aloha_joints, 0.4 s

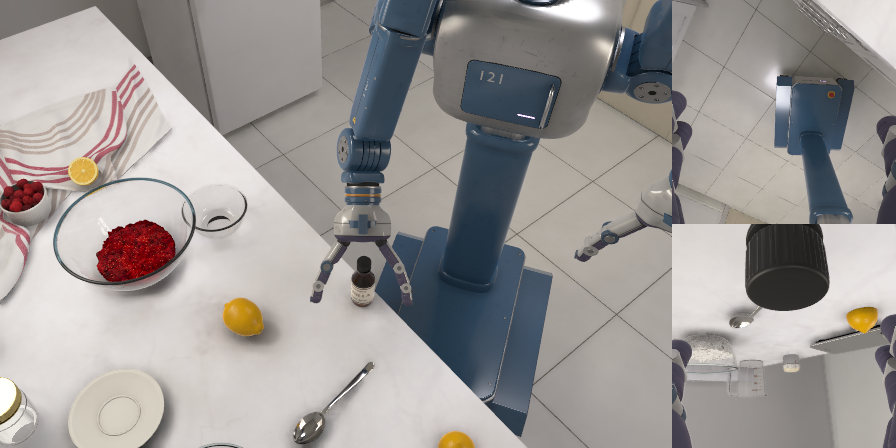R joints 147 -14 133 -26 38 -67, 559 -139 1016, 68 24 -69, -32 95 1, 126, tips 0 -75 146, 12 74 147, -12 74 147. L joints 161 0 84 0 -76 90, 547 225 1241, 0 0 -100, 0 -100 0, 126, tips 0 75 145, 12 -74 147, -12 -74 147. Torso joints 771. Camera 1126 28 1887, -61 -23 -76, -34 94 0
[2.809, 0.001, 1.468, -0.001, -1.325, 1.571, 1.00, 0.000, 0.075, 0.145, 0.012, -0.074, 0.147, -0.012, -0.074, 0.147, 2.568, -0.243, 2.318, -0.462, 0.669, -1.168, 1.00, 0.000, -0.075, 0.146, 0.012, 0.074, 0.147, -0.012, 0.074, 0.147, 0.771]

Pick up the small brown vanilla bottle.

[2.807, -0.002, 1.464, 0.001, -1.328, 1.458, 0.94, 0.000, 0.067, 0.145, 0.012, -0.065, 0.147, -0.012, -0.065, 0.147, 2.550, -0.204, 2.339, -0.452, 0.711, -1.228, 0.94, 0.000, -0.066, 0.146, 0.012, 0.065, 0.147, -0.012, 0.065, 0.147, 0.771]
